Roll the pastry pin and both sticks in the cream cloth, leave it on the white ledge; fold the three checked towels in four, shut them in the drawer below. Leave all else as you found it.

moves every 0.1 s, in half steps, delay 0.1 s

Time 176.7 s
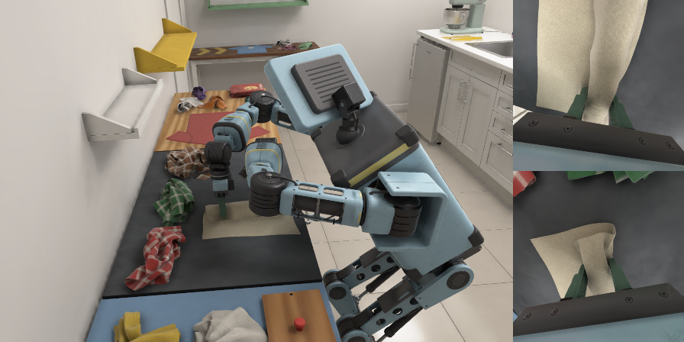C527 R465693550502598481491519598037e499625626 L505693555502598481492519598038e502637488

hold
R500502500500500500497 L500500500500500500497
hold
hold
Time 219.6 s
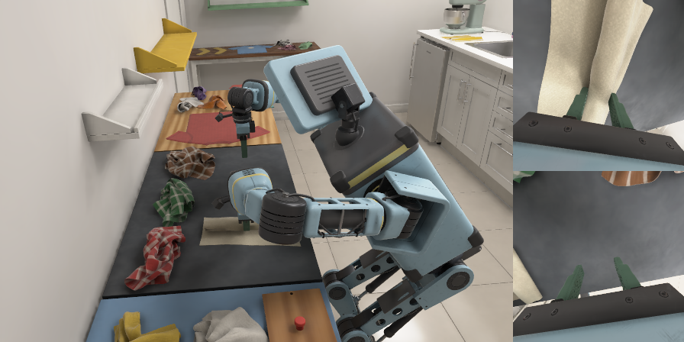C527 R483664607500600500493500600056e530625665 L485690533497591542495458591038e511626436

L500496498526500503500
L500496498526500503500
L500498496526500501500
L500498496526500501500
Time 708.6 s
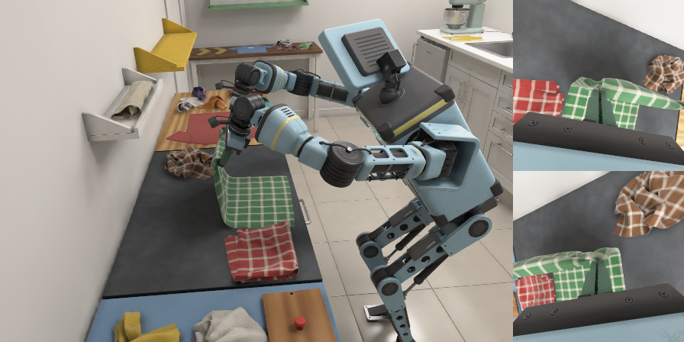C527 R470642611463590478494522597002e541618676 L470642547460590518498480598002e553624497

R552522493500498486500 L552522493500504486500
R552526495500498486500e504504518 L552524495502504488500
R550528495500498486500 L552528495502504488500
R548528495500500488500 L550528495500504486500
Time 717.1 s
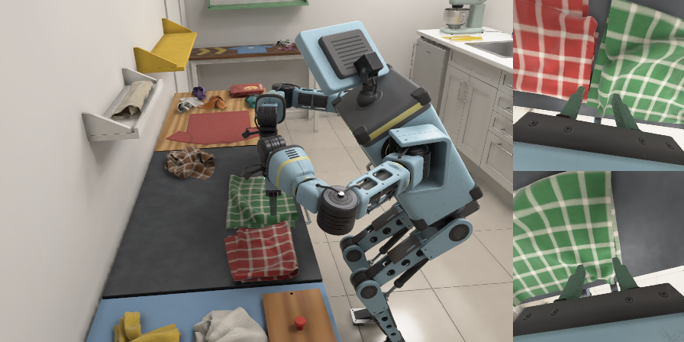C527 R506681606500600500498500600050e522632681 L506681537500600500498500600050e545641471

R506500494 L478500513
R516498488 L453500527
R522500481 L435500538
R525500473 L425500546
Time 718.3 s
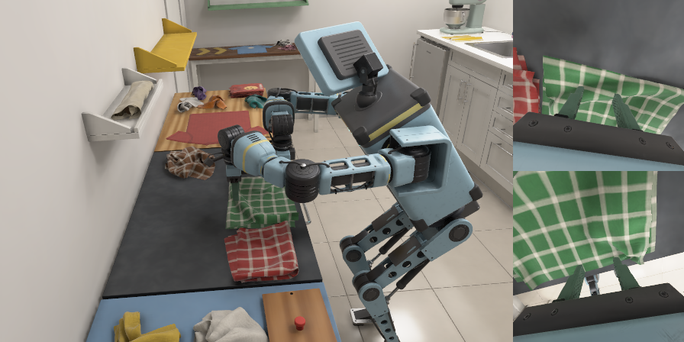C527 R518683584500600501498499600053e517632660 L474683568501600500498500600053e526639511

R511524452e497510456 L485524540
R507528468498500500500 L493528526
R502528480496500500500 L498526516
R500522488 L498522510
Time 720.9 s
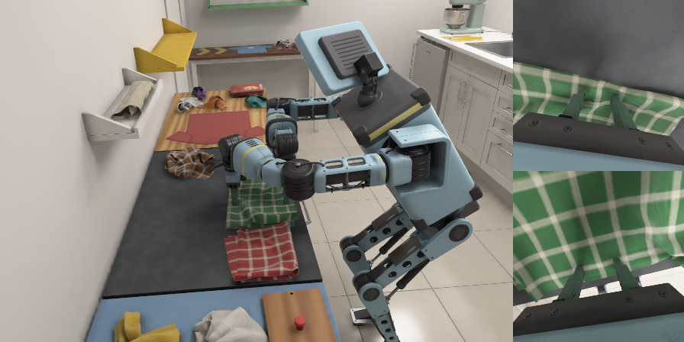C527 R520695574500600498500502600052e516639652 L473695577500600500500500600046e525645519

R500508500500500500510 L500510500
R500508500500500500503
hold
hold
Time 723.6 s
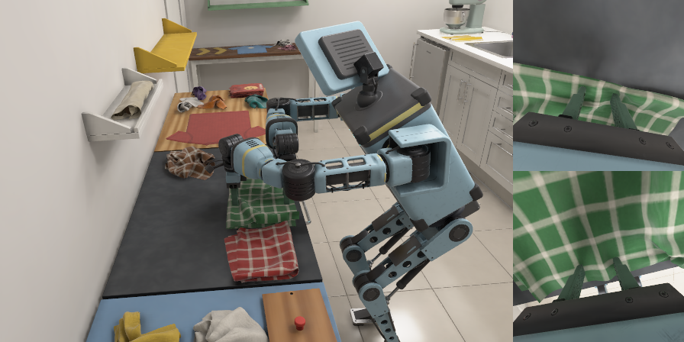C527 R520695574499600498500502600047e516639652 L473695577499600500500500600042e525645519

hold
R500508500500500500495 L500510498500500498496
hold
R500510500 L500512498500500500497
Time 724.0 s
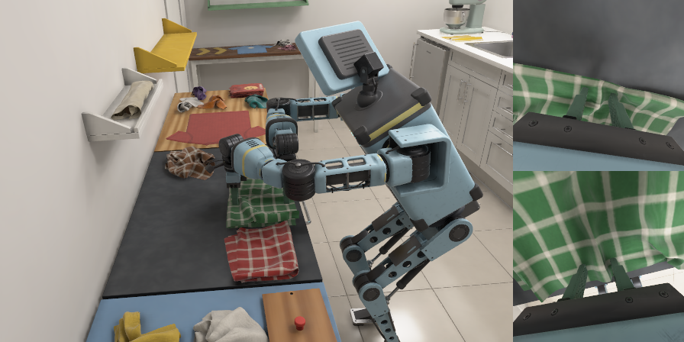C527 R520695574500600498500502600043e516639652 L473695577500600500500500600038e525645519

hold
R500510500500500500495 L500512500498500498497
hold
hold
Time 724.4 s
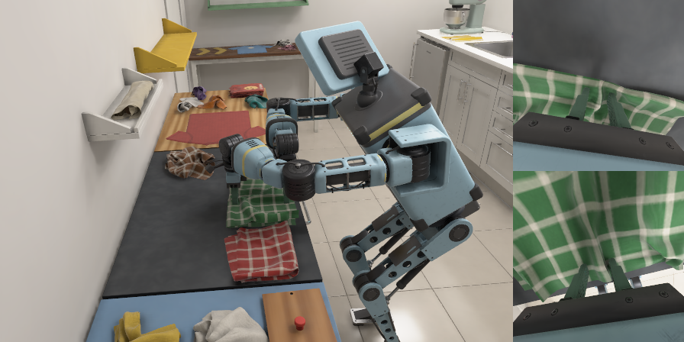C527 R520695574499600498500502600038e516639652 L474695577500600500500500600033e525645519

L500510498500500500500
R498508502500500500495 L500512498500500500496
hold
R500510500
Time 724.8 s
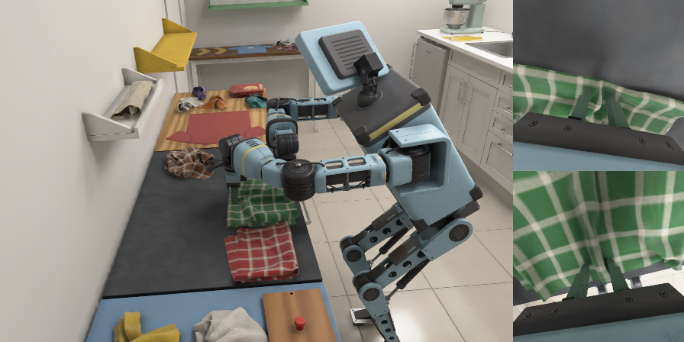C527 R520695574499600498500502600033e516639652 L474695577499600500500500600029e525645519

hold
R498510500500500500495 L500512498500500498496
hold
L500512498500500500497
hold
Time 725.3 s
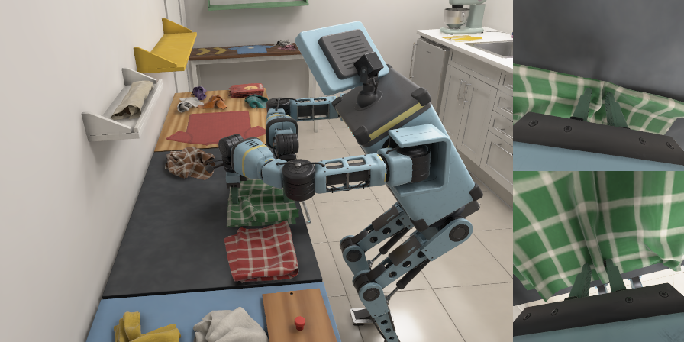C527 R520695574499600498500502600028e516639652 L474695577499600500500500600023e525645518

R500508500500500500495 L500512500498500498497
hold
hold
R498510502 L500512498500500500500
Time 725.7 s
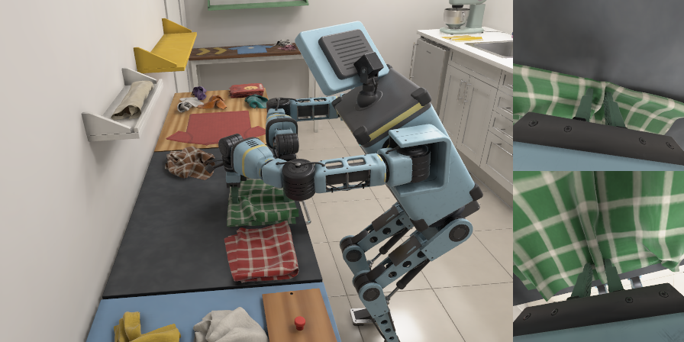C527 R520695574499600498500502600024e516639652 L474695577500600500500500600021e525645519

R498510502500500500495 L500510498500500500496
hold
L500512500
hold
R500508500502500500495 L500512498500500498495
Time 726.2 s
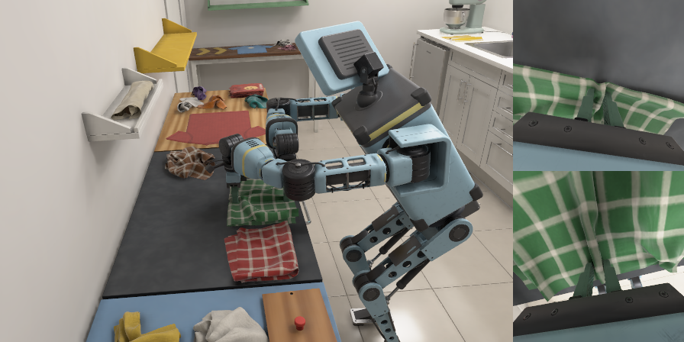C527 R520695574499600498500502600019e516639652 L474695577499600500500500600017e525645519

hold
R498510500
hold
R500510500500500500495 L498512498500500500496
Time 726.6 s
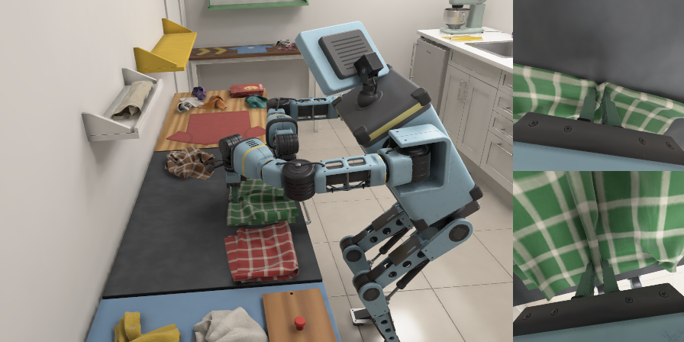C527 R520695574499600498500502600015e516639652 L474695577500600500500500600013e525645519

hold
hold
hold
R500508500500500498495 L500512498498500500497
hold
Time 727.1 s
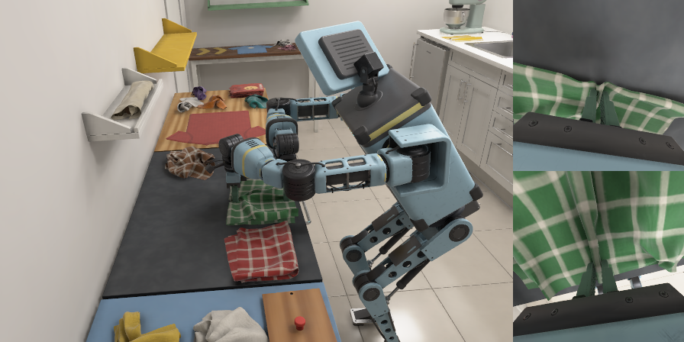C527 R520695574499600498500502600010e516639652 L474695577499600500500500600004e525645518

R500510500 L498512500500500498503
hold
R500510500500500500495 L500512498500500500495
hold
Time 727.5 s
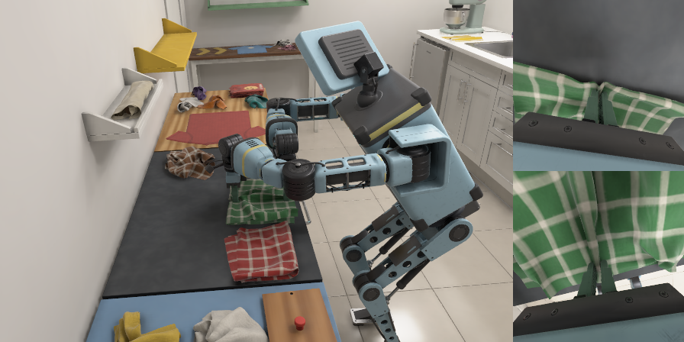C527 R520695574500600498500502600007e516639652 L474695577500600500500500600004e525645519

R500510498
hold
hold
R500508500
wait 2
R500496498500500502500 L500498500500498496500
R498482498500500504500 L498484500500498494500
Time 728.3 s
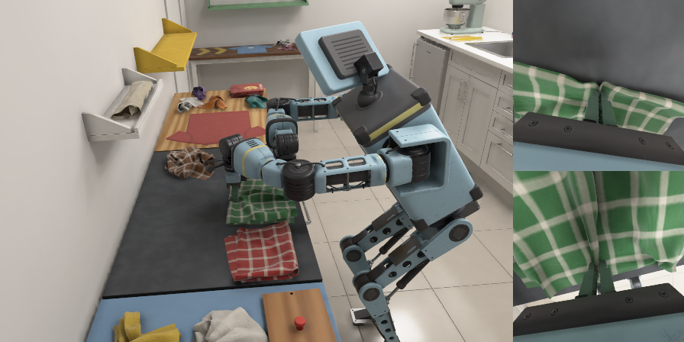C527 R520694574499600498500502600004e516639652 L474695577501600500500500600002e525645519

R500466498500500504500 L498468500500500494500
R502456500502500506500 L498456500498500494500
R502452500502500506500 L500452500498500494500
R502454498502500504490 L498454500500500494500
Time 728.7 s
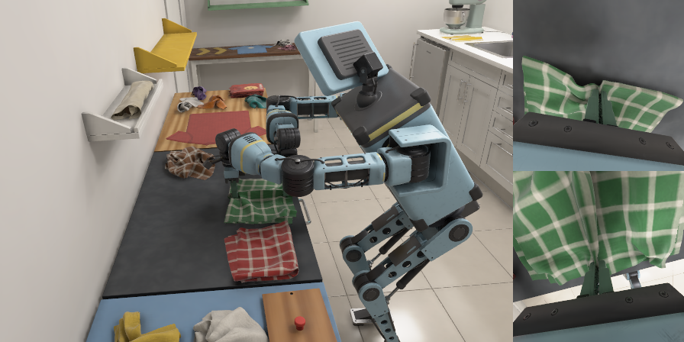C527 R520687574495600499500501600004e516634651 L474687577505600500500501600002e525640522

R502464500502500504500 L498462500500500494500
R502474500500500504500 L500472500500500496500
R502486500500500502500 L500486500500500498500
hold
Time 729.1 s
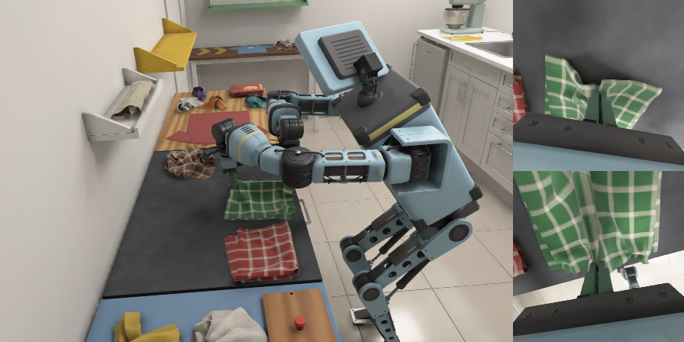C527 R520680574492600500500500600004e517630650 L474680577509600500500500600002e525636524

hold
hold
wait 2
R498484500500496500500e502482500 L494486496500494500500
R496468502500490502500 L492468494500490498500
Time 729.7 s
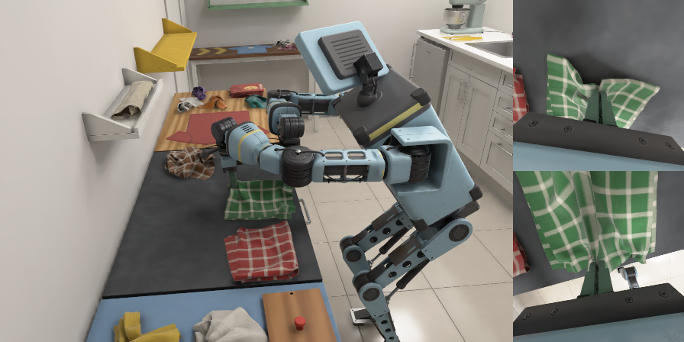C527 R520679574492600500499500600004e517628650 L474680577509600500499500600002e525635524

R496456504500490502500 L492452492500490498500
R494448504500490500500 L490448490500490500500
R490442504500488500500 L486442486500488500500
R488442504500488502500 L486442484500488498500
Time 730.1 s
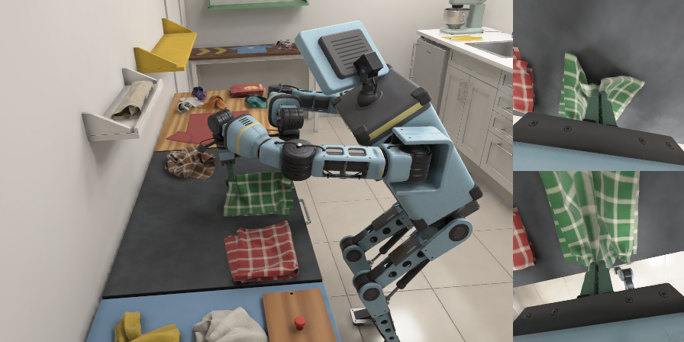C527 R518667575490599499490500600004e518622651 L472667574511599501490500600002e525629526

R486446506500490502500 L486444484500488498500
R486452506500488500500 L486450482500488500500
R484464506500486500500 L487462480500486500500
R482474508502484502500 L487474480500484500500
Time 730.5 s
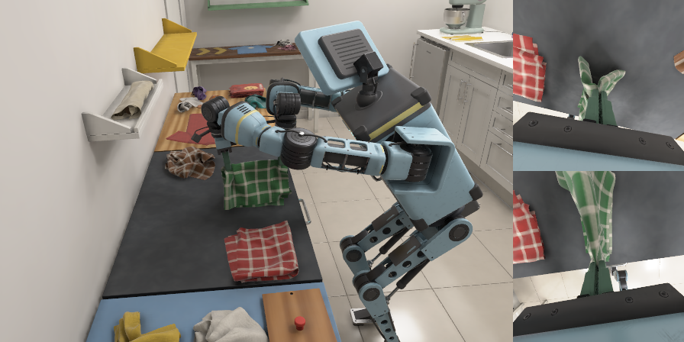C527 R515657576489599498482500598004e518618652 L469657571512599502483500598002e526622529

R478482509502476502500 L487484478500476500500
R474488511500470500500 L485488474500468502500
R470492513500466500500 L485490470500466502500
R464492515502466500500 L485492466500466502500
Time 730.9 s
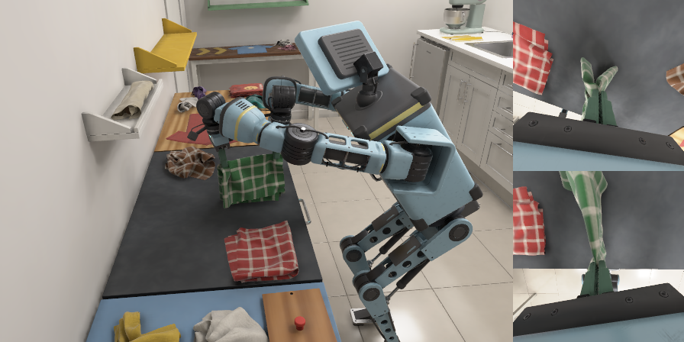C527 R510654578488599496464500593004e518618655 L466654566511599504464500593002e526620528

R462492515502466500500 L487492462500466502500
R458492517500466502500 L487492462500466502500
R456494517500466502500 L487494462500466502500
R456496515502466500500e502496510 L487496462502466500500
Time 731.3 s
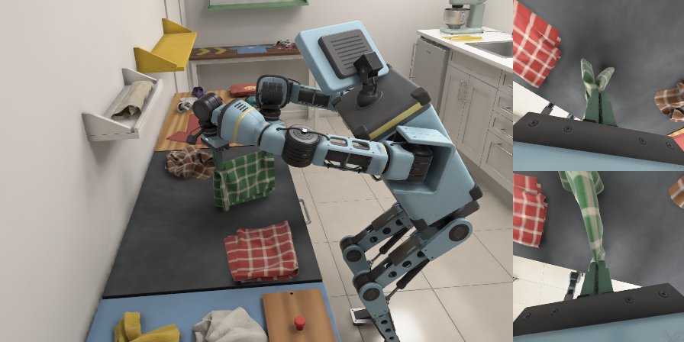C527 R501652582488599493441499581004e518620658 L463652558508599507441499581002e527620522

R454496511502466500500e502496506 L489496464502468500500
R454496509500466502500 L491496466500466502500
R456498507500466502500 L493498468500466502500
R456498503502468502500 L495500470500468502500
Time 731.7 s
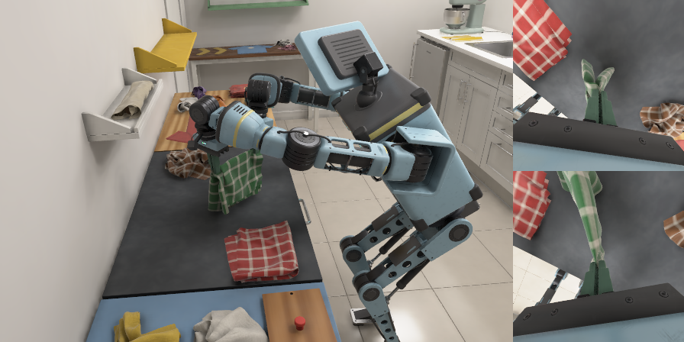C527 R490651584489599490422498563003e518620658 L461651550505599510422498563002e527620516

R454500499502468502500 L497502472500468502500
R452502497502468502500 L499502474500468502500
R450502497502468502500 L499502478502468502500
R446502497502468502500 L499504478502468504500
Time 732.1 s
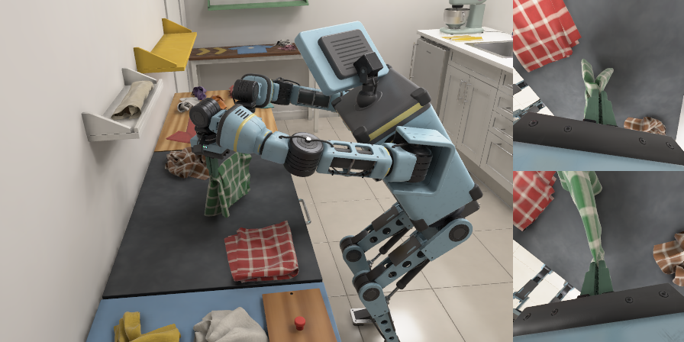C527 R480651583490599489409496542003e518621654 L460651545501599511409496542002e528621509

R444504495502470502500 L499504478502470504500
R444506493502470502500 L499504478502470502500
R446506495502468504500 L500504482502468502500
R450504495502468504500 L500506484502468502500
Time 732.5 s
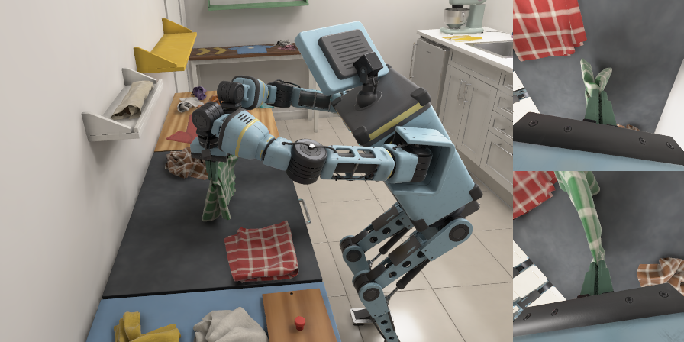C527 R467652582492599488402494519003e518621645 L460652540496599512402494519002e529623502

R456504495502470504500 L498506486502470502500
R460504497504470504500 L496506490502472504500
R464504499502476510500 L492504494500478510500
R468504499502486520500 L488502496500484518500
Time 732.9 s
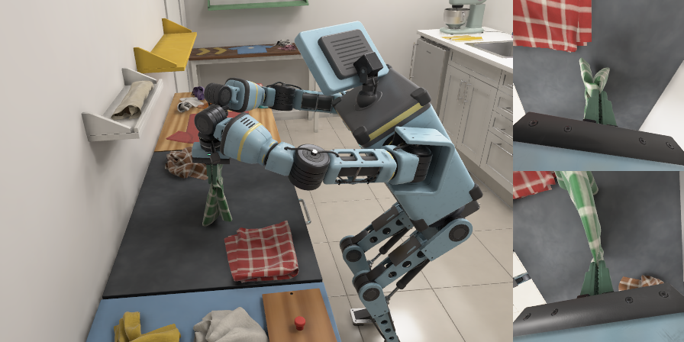C527 R458653581492599487400491496003e520620635 L459654538490599512400491497002e531625497

R468504501499494528500 L482502496497492526500
R468504499497500532500e493502548 L476502495497500532500
R472504501497502534500 L472502495497502534500
R478502501497502534500 L474500495497502534500
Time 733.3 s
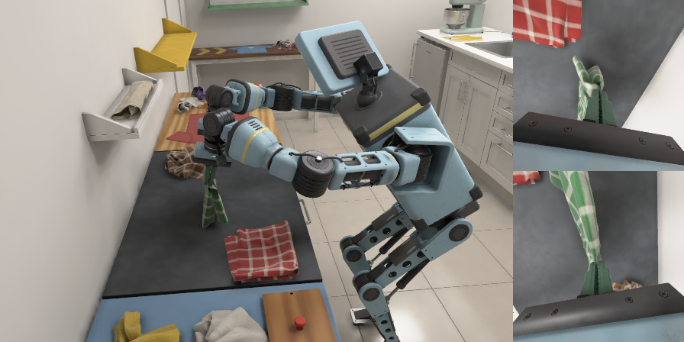C527 R451654581472595486405470492003e518621644 L455654537470595510405471492002e533627490

R486506502497502528500 L484502498497502528500
R496508502497502522500 L496504498497502522500
R512512502500502516500 L512510500498500516500
R528516505500500510500 L528514501498500510500
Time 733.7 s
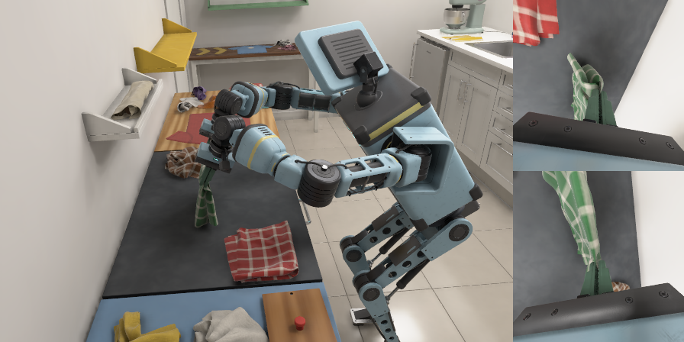C527 R450656580454588484412453494003e517623652 L453655537452587509412453493002e537630483

R540518505500500506500 L542518501498500506500
R546518505500502506500 L550520503500502504500
R548520505500502506500 L550520503500502504500
R546522505500500504500 L546520503498500504500
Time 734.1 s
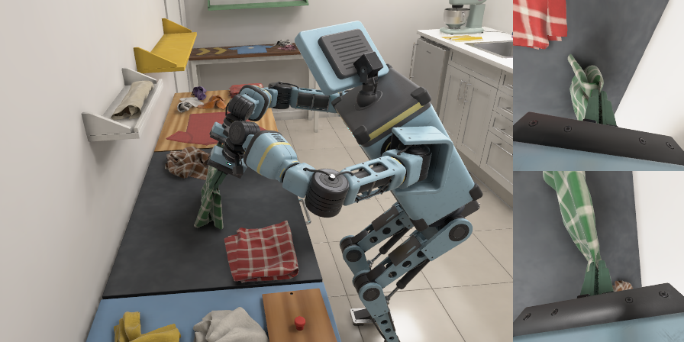C527 R459659581450585484415448494003e518625660 L462659538448585509415449494002e541634476

R542522505e503500526 L544522503498500502500
R540522505e503498522 L542520503
R542520503500502500500e502506516 L542520501
R542522505 L542522501
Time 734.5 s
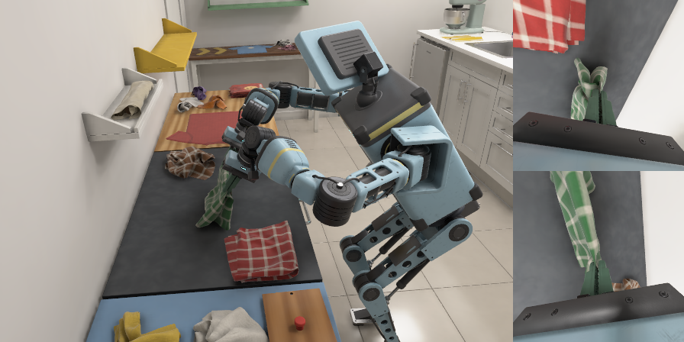C527 R468664582449584484415447493003e518626664 L471663538447584509415447494002e545636471

R538520505 L540522503
R538522505 L538522503
R536522503 L538522503
R536522503 L538524501
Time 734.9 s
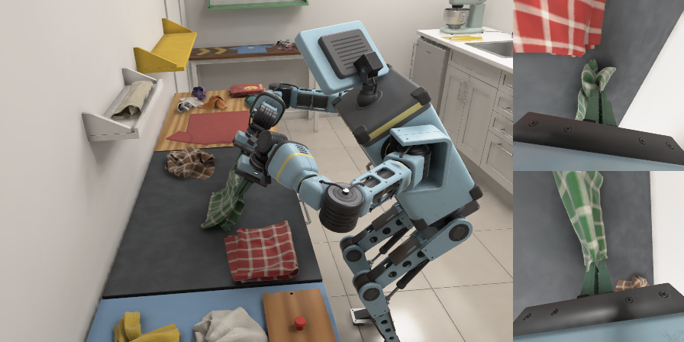C527 R477669583449584484415447494003e518628667 L480668539447584509415447494002e548638468

R536522503 L536524501
R534522503 L536524503500500498500
R532524503500500498500 L536526503
R532526503 L534526503500500498500
